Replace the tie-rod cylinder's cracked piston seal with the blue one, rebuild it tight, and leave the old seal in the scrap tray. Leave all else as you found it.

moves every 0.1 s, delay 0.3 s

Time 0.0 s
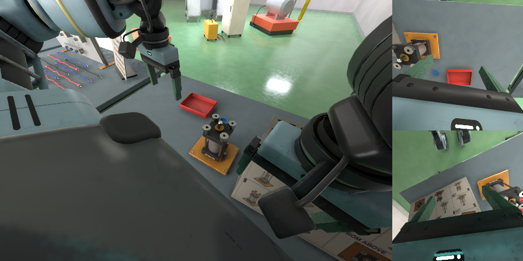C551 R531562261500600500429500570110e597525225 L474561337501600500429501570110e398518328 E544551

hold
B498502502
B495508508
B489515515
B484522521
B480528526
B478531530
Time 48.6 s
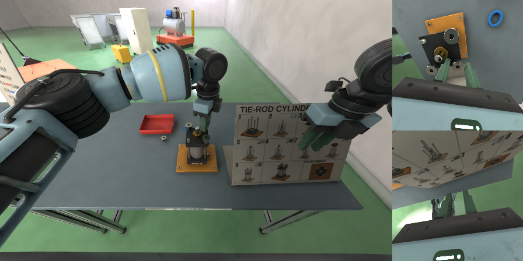C545 R577574300500600500600500492026e632543253 L507584334500600500551500586035e440535297 E500545

L500500500500557500500e499501500
L500500500500547500483
L500500500500524500500
L500500500500507500500
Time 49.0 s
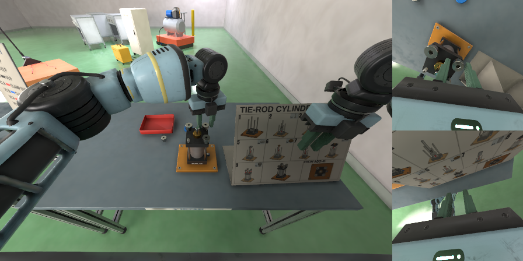C545 R577574300500600500600500492026e632543254 L508584334500600501598500518035e440536297 E500545

hold
L500500500500489500500
L500500500500466500493
L500500500500449500500e502496500
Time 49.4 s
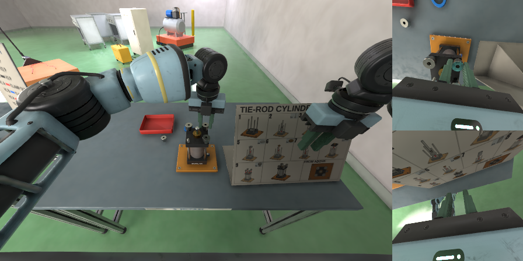C545 R577574300500600500600500492026e632543253 L508584334500600501599500485025e440536297 E500545

L500500500500444500500
L500500500500443500500
L499500500500443500500e500498500
L499500500500443500500
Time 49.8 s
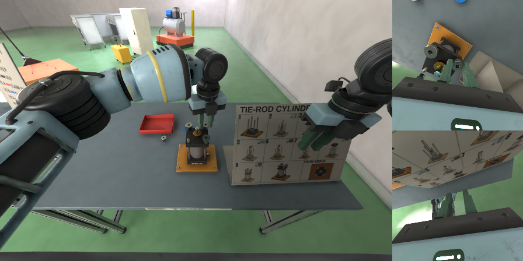C545 R577574300500600500600500492026e632543254 L508584334500600501592500538024e440536297 E500545

L499500500500443500500e501496500
L499500500500443500500
L499500500500443500500
L499500500500443500500e498497499
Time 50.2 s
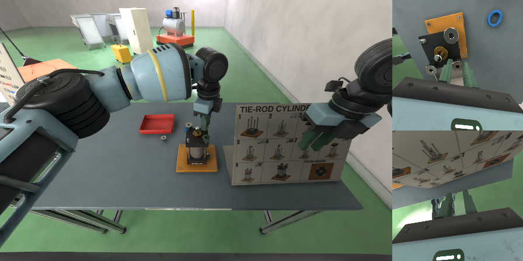C545 R577574300500600500600500492026e632543253 L508584334499600500532500595024e440535297 E500545

L499500500500442500500
L499500500500442500500
L500500499500443500500e499496499
L500500499500443500500
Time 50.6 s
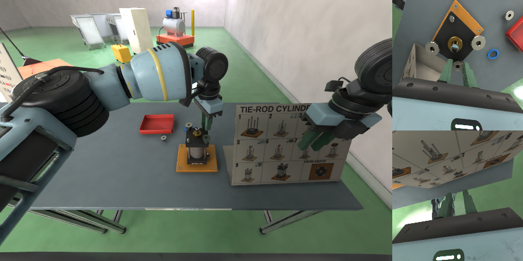C545 R577574300500600500600500492026e632543253 L508584334499600500450500587024e440534297 E500545

L500500499500443500500
L500500499500443500500e499495499
L500500499500443500500
L500500499500443500500
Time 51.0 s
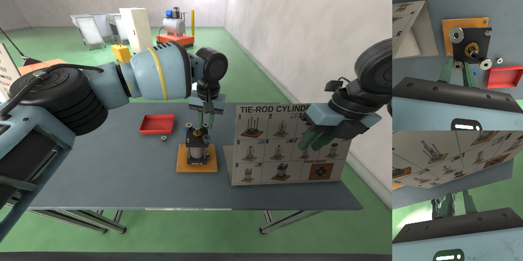C545 R577574300500600500600500492026e632543253 L508584334500600500402500519024e441533297 E500545

L500500499500443500500e499495499
L500500500500443500500
L500500500500443500500
L500500500500443500500e500494499
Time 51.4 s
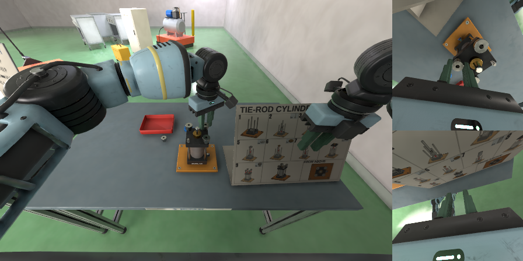C545 R577574300500600500600500492026e632543253 L508584335500600499421500438024e440531297 E500545

L500500500500451500500
L500500500500473500500
hold
hold
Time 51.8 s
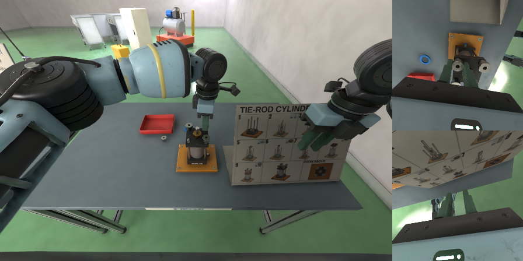C545 R577574301500600500600500492026e632543254 L508584335500600500494500400024e440529296 E500545

L500500500500500500510
hold
hold
hold
